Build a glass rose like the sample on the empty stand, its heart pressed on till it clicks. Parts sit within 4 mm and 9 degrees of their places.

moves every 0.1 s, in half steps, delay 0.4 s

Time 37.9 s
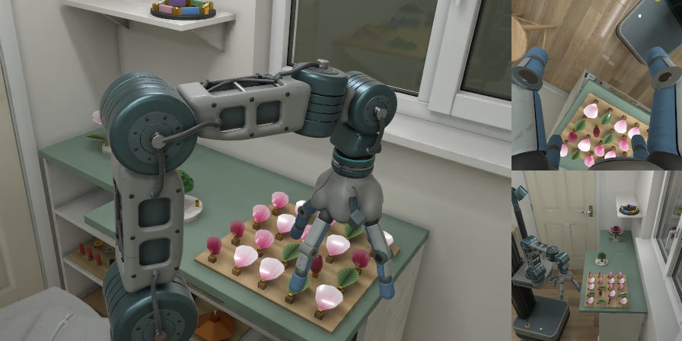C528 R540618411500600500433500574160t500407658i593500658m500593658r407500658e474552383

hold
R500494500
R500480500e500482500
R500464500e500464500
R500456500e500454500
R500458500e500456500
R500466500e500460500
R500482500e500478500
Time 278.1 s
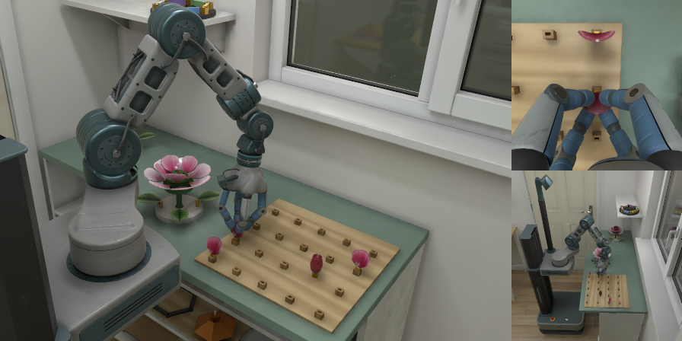C528 R498673513489598484483514598014t500484658i517500658m500517658r483500658e464553504

Rt500506499i493500499
Rt500506497i492500496m500492497r509500497
Rt500513492i480500488m500480490r521500489
Rt500521486i470500478m500470481r531500480
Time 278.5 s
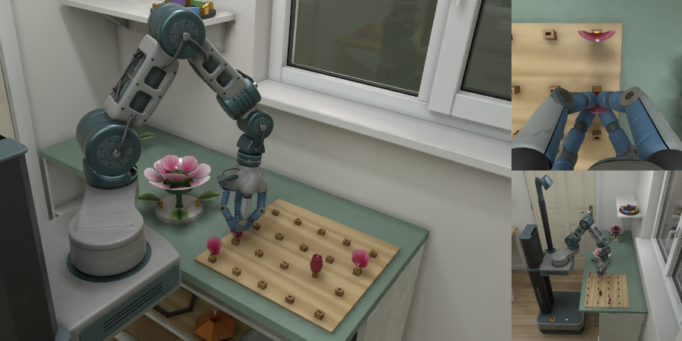C528 R498673514489598484483514598009t500489659i513500659m500517658r483500658e464553504

R500498500t500522485i468500476m500468479r532500478
R500496500t500522485m500470479
R500494500
R500492500
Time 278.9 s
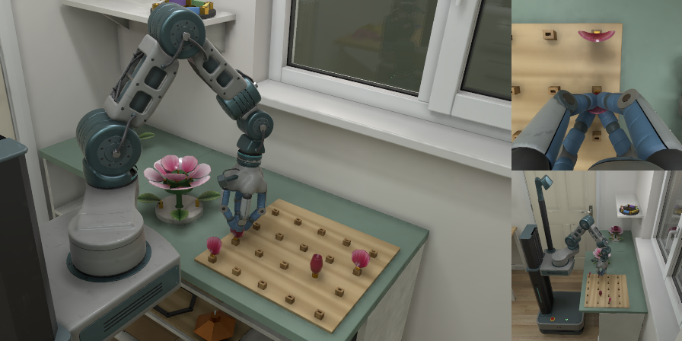C528 R498673513489598484483514598005t500491658i510500658m500514657r485500658e464553504

R500488500
R500482500
R500480500
R500484500
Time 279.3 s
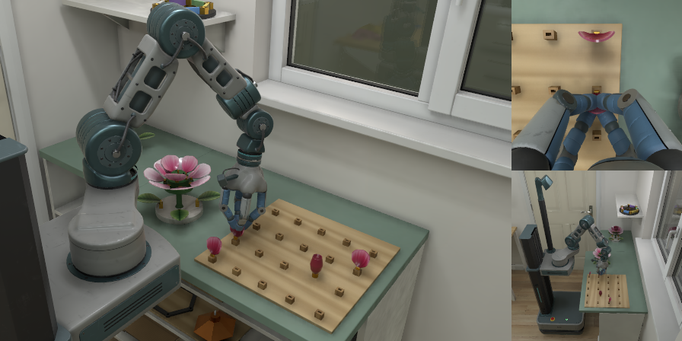C528 R498672513489598484483514598003t500491658i510500658m500514657r486500657e463552503

R500490500
hold
hold
hold
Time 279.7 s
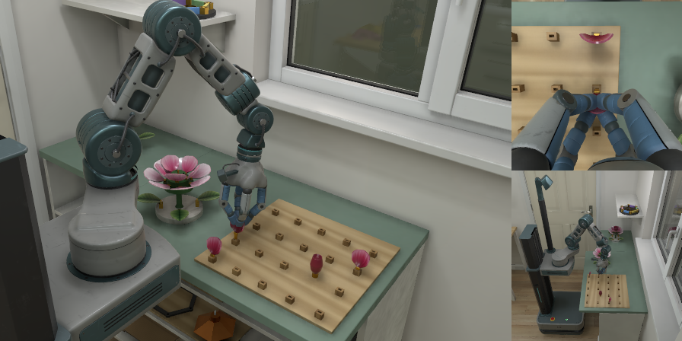C528 R498668514489598484483514598003t500491658i510500658m500514657r486500657e461551502

R502488499
R500472500
R498450501500498500500
R492430506500496500500
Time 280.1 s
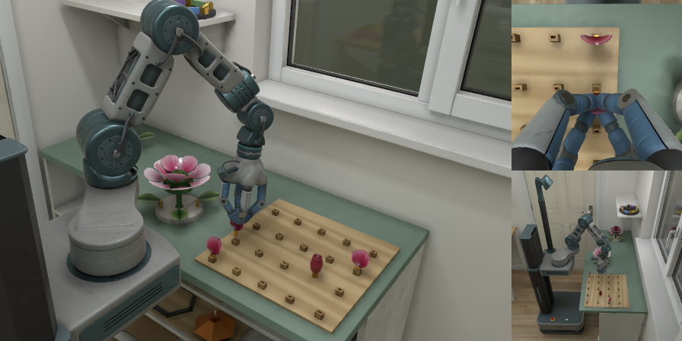C528 R498667514489598484483514598003t500491658i510500658m500514657r486500657e461551502

R478410518500488500500
R463400531498476501500
R445408547498462501500
R431424559498452501500
